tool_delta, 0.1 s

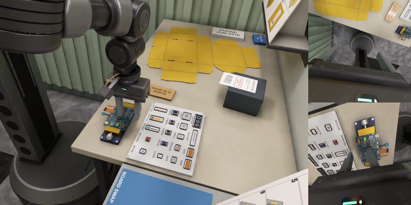R -56 479 506, 0 100 0, -96 0 29, 41. L -89 222 885, 0 100 0, -21 0 -98, 110. Base. Camera 530, 2 65 76, 100 -4 0

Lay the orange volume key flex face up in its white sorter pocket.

R477544501499500500500 L500500500 B500500500
